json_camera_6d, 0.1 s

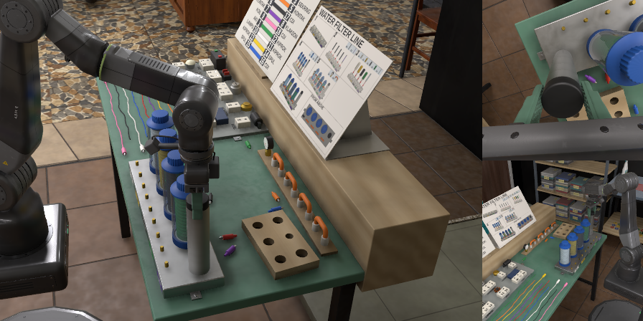R -91 94 1191, -3 83 55, -6 -55 83, 49. Base. Camera 957, 2 -83 -56
{"arm": {"position": [-0.091, 0.094, 1.191], "rotation": [-0.998, 0.014, -0.066, -0.062, -0.554, 0.830], "gripper": 0.049}, "base": [0.000, 0.000, 0.000]}

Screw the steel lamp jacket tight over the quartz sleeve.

{"arm": {"position": [-0.091, 0.093, 1.191], "rotation": [-0.998, 0.014, -0.067, -0.064, -0.555, 0.830], "gripper": 0.059}, "base": [0.000, 0.000, 0.000]}
